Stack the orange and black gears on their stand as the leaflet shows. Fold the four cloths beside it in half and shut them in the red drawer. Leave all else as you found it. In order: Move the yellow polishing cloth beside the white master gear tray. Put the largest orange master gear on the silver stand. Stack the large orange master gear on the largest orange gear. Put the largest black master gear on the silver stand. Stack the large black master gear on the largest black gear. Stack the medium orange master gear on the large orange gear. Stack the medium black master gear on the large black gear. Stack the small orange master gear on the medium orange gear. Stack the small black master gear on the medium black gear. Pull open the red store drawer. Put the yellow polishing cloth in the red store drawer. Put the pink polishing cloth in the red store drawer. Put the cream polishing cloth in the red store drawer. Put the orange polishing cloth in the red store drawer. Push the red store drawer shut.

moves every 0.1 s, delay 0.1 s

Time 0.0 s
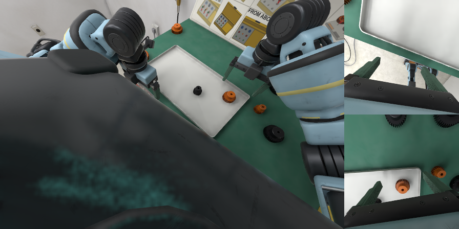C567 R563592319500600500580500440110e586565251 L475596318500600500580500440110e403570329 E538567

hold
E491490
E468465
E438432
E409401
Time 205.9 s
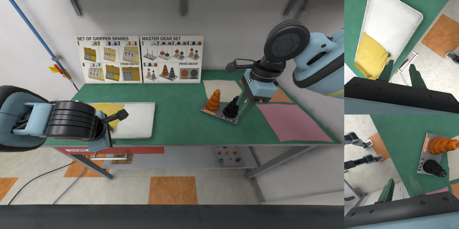C549 R562576324500600500517500599040e624540280 L442597309486591540532542415042e376535274 E500549

B468532500
B471529500
L500500500500500501500 B475525500
B478521500
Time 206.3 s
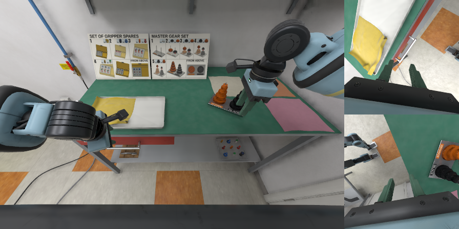C549 R562576324500600500517500599040e623540280 L442597309486591540532542415042e376535274 E500549

R501501501 B482518500
L501500501 B486514500
B491509500
B496505500
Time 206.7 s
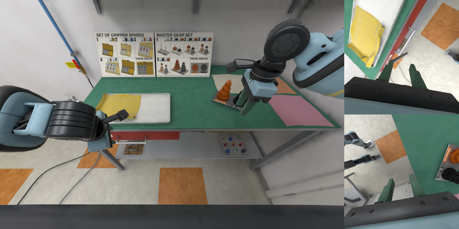C549 R562576324500600500517500599040e623540279 L441597310485591540532542415042e375535273 E500549

hold
hold
hold
hold
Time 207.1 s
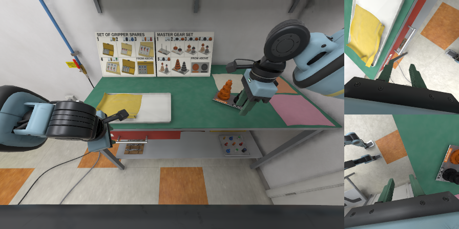C549 R562576324500600500517500599040e622540278 L441597309485591540531542415042e374535272 E500549

hold
E509502
E532506
E557510
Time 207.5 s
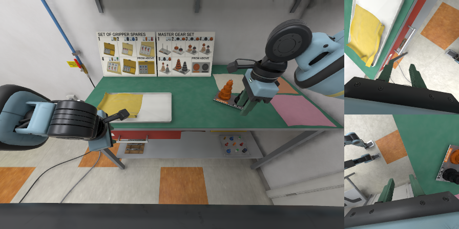C549 R564576323500600500518500598040e623540276 L443596310485591540530542415042e375535275 E501549

E568512
E556509
hold
hold
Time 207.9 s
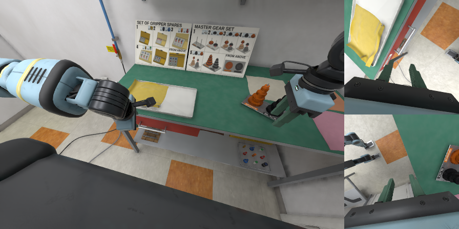C551 R585575305500600500542500591040e630539245 L464596323496591542508542410042e390534305 E516551

hold
hold
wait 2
L500501500
L500504500502501500500
